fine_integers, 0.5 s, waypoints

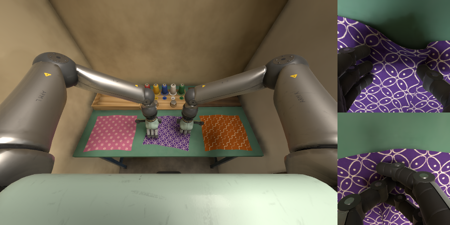R 438 -101 819, -2 1 -100, -100 5 2, 0, tips 0 -6 143, 23 -12 140, 0 5 148, -23 -12 140. L 444 95 817, -2 -1 -100, 100 -4 -2, 60, tips 0 41 144, 23 -39 146, 0 -37 146, -23 -37 146. Base. Head 0 56. Camera 124 0 1498, 56 0 -83, 0 -100 0
43797,-10110,81922,21579,-22759,-264,0,0,-553,14264,2303,-1231,14025,0,502,14782,-2303,-1226,13977,44351,9537,81724,-22612,-21677,296,5970,0,4087,14368,2303,-3946,14626,0,-3653,14632,-2303,-3706,14644,0,0,0,8,9769

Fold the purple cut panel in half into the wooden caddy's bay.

43925,-10133,82800,21574,-22737,-269,8324,0,-5145,14522,2303,4983,14734,0,4967,14721,-2303,4909,14733,44574,9552,82619,-22653,-21719,203,8682,0,5332,14481,2303,-5212,14628,0,-5112,14660,-2303,-5081,14650,-10,-2,0,6,9770
